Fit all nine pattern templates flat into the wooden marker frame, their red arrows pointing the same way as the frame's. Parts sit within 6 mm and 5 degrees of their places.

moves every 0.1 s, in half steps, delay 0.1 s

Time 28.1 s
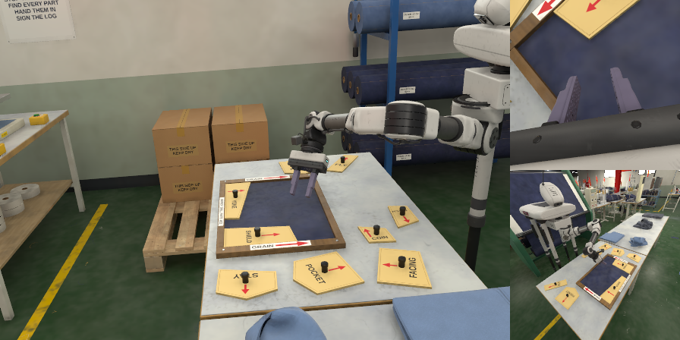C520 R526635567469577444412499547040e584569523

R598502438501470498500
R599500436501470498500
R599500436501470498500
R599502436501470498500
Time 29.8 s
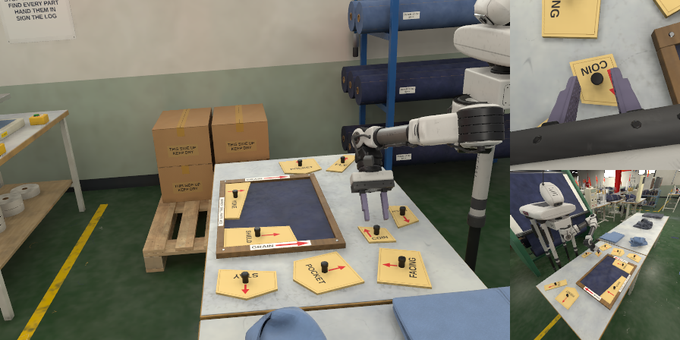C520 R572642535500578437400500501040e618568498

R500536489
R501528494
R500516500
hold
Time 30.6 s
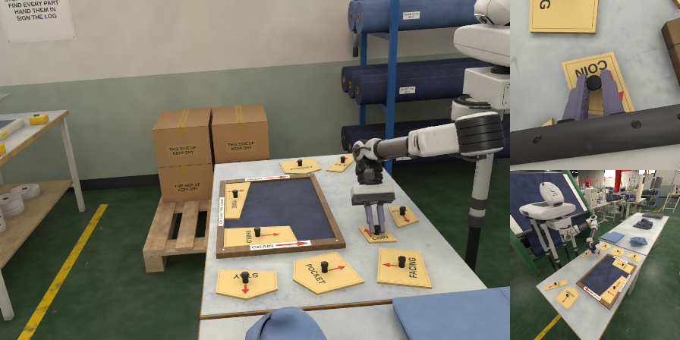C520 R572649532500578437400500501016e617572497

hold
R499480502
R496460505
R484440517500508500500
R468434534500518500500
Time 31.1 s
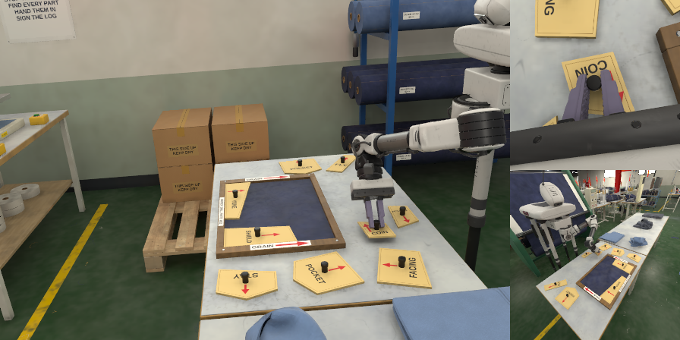C520 R572644533500578437400500501016e618570497

R450446557500530500500
R436468573500538500500
R429488581500542500500
R427496580499542502500
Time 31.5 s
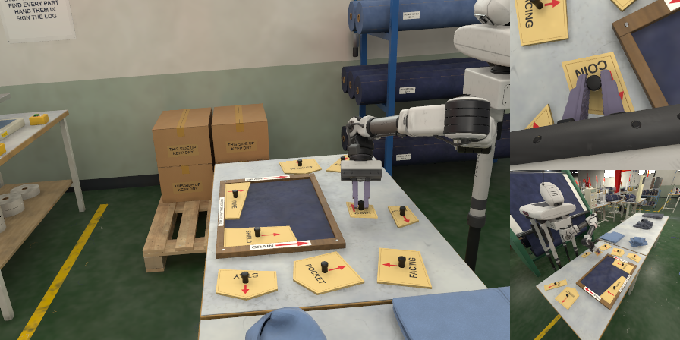C520 R561635545486578439403501522016e612564502

R429500581499542502500
R431500581500542500500
R428500582502542501500
R429500581502542501500
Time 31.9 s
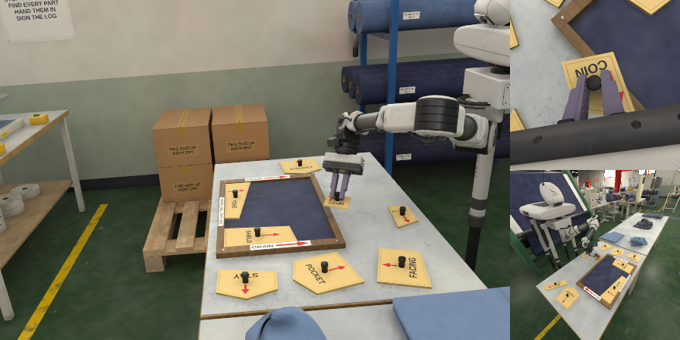C520 R547635561469578445413501549016e599565511

R429500581502544501500
R431500581500544500500
R430500583500542500500
R430500583500542500500
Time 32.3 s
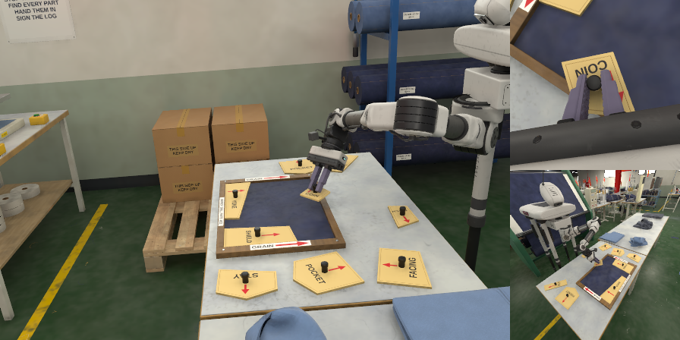C520 R533635578455578456431501573016e589566519

R431500581502542501500
R431500581502542501500
R431500581502542501500
R430500583502542501500
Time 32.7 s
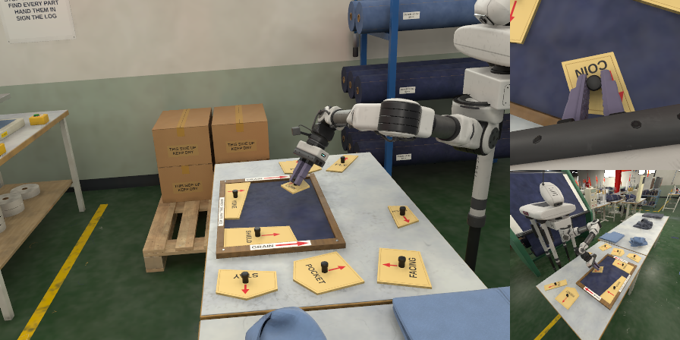C520 R519635595444578471455501589016e582569527

R431500581502542501500
R431500581500542500500
R431502581500544500500
R432508582502542501500
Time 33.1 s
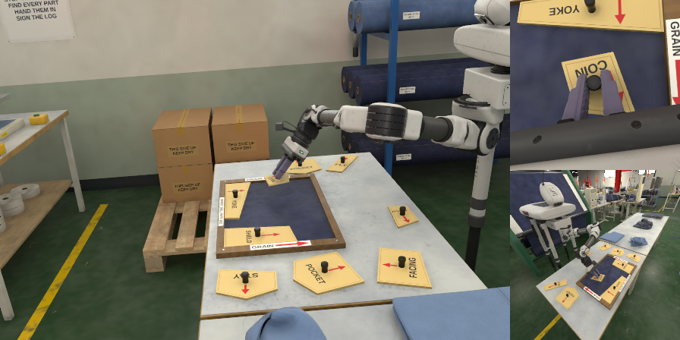C520 R506635612439578488482501598016e576572534

R441520573501536503500
R452532558501530503500
R469538537500520500500
R484534517500510500500
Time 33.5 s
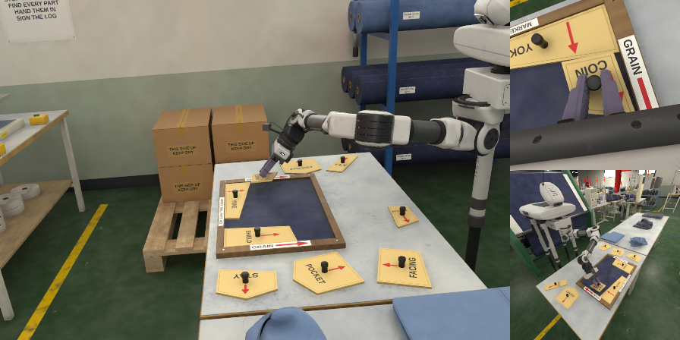C520 R495639625437578503506501600016e570578541

R495522507502504501500
hold
hold
hold
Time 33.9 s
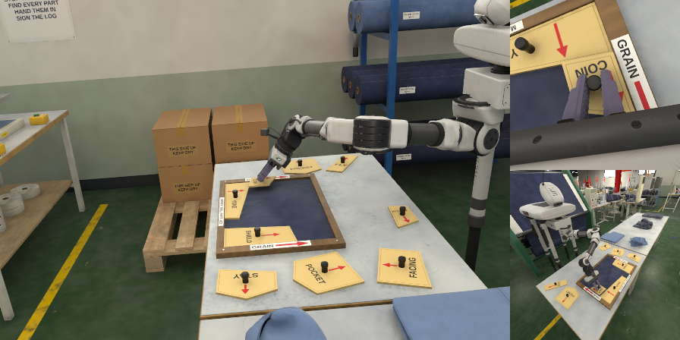C520 R494643627437578506509500600016e569582542

hold
R501504498
R501510498
R500516500
R499518502
R496516505
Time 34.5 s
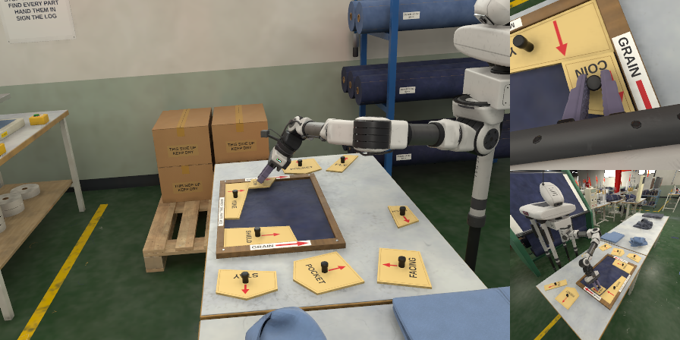C520 R494645627437578506509500600016e569583542

R493510506
R496506505
R499504502
hold
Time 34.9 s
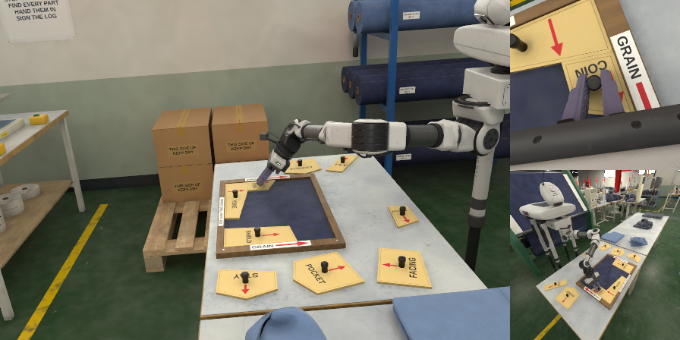C520 R493647627437578506509500600016e568584543

hold
R499504502500500500524
hold
hold
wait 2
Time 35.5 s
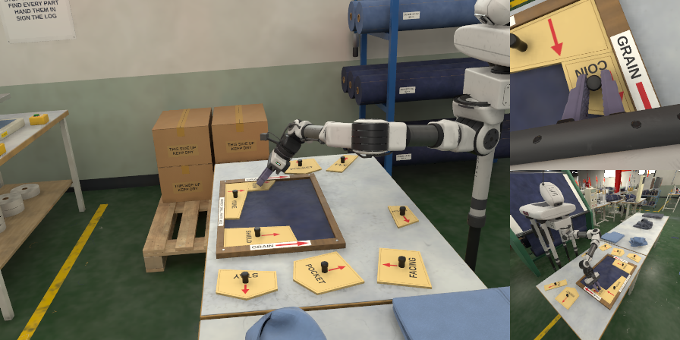C520 R493647627437577506509500600023e568584543

hold
R500494500
R502476501
R511456511500496500500
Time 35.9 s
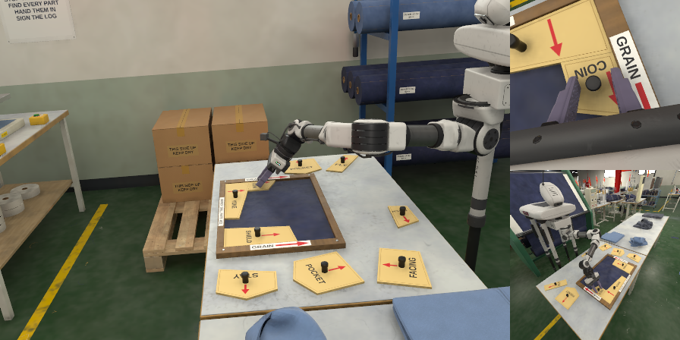C520 R493647628437577506509500600040e568584543

R525442528500490500500
R543448551500484500500e491458551
R559462571500476500500e485466572
R570480582499472502500
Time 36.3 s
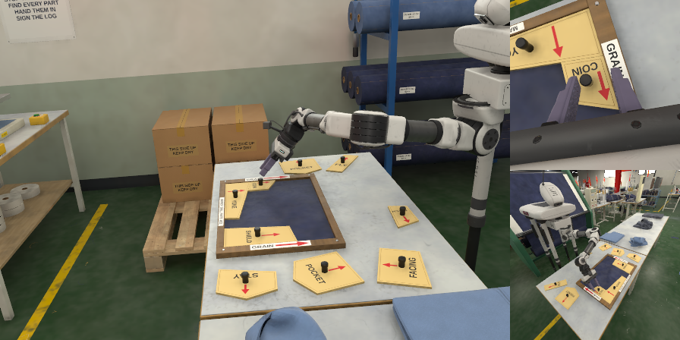C520 R497637633437577502503500600040e568578548

R572492585499470502500
R575500584499472502500
R575500584500472500500
R575502584500470500500
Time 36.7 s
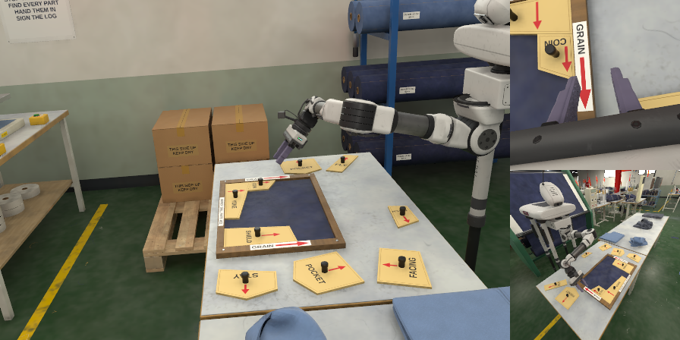C520 R512635649437577490484500599040e565576566

R574502586499470502500
R570506580499472502500
R562510570499476502500
R547518553500482500500
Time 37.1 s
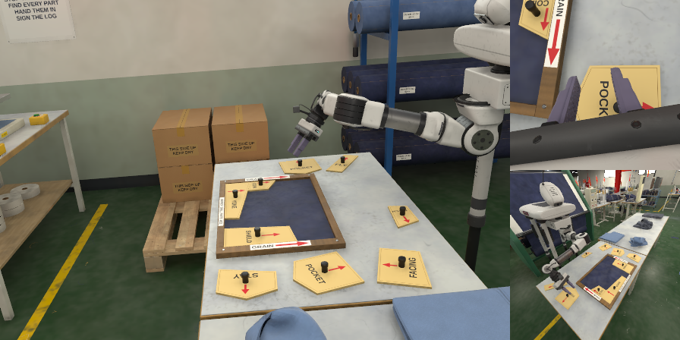C520 R527635666439576477464500593040e564577589

R531522535500490500500
R516518520500494500500
hold
hold
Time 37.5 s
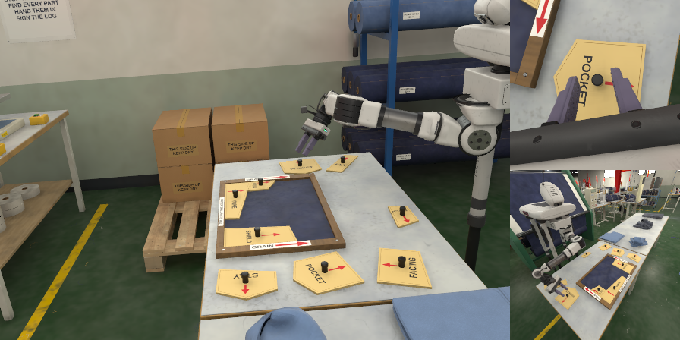C520 R534639674442576471456500590040e566581600

hold
hold
R493512495
R489526491
R485538489
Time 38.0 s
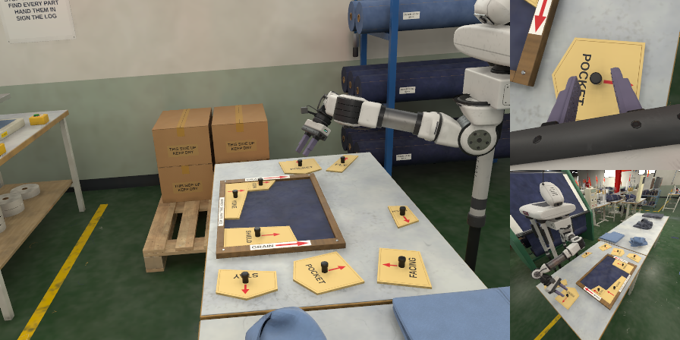C520 R534640674442576471455500590040e566581600

R488540493500500500460
R491536496
R496528498
R498516499
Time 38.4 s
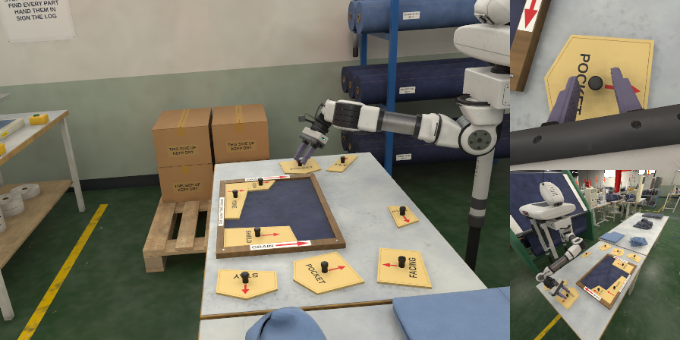C520 R532647672442576471455500589040e565585600

hold
hold
hold
hold
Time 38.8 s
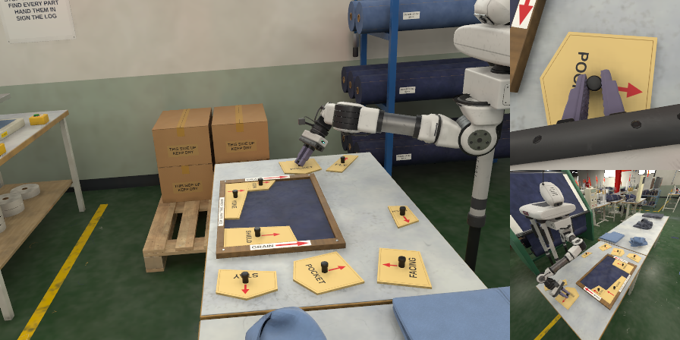C520 R531649672442576471455500589017e565586600

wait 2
R500482500
R499462497500504500500
R497440488500512500500
R494434473500522500500
R492444464500532500500
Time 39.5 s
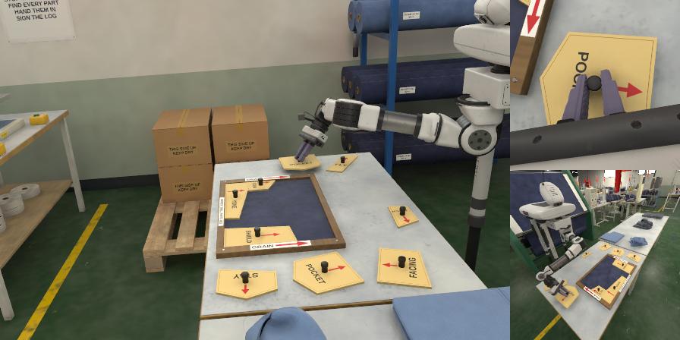C520 R531643671441576473458500591017e565582597

R490464457500538500500
R491482455500540500500
R491494455500540500500
R490498457500540500500
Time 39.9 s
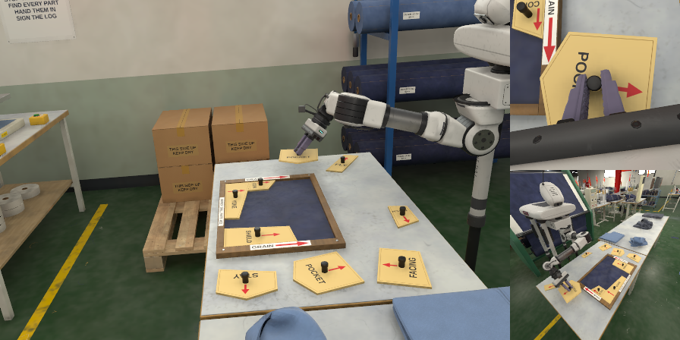C520 R529635663436576488482500598017e564575580

R490500457500540500500
R491500455500542500500
R491500455500542500500
R491500455500540500500
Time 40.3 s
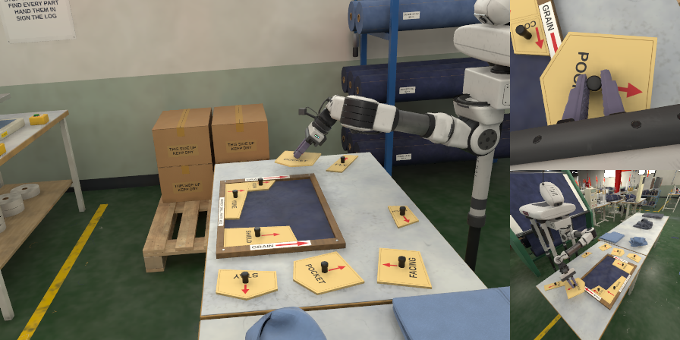C520 R527635655435576507510500599017e566574561

R491500455500540500500
R493500456500540500500
R493500456501540498500
R493500456500540500500
